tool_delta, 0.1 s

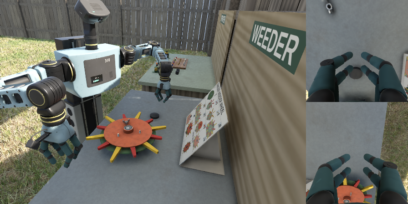R -263 421 419, 1 100 -2, -97 1 26, 30, tips 19 -23 131, 19 23 131, -19 23 131, -19 -23 131. L 84 537 1080, -1 100 -1, 88 0 -48, 18, tips 18 17 131, 19 -17 131, -19 -17 131, -19 17 131. Base. Camera 619, 1 46 89, 100 -3 0

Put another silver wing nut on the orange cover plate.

R500500500500500500499t500500500i500500500m500499500r500500500 L559477508500501490499t500500500i500500500m500500500r500500500 B500500500
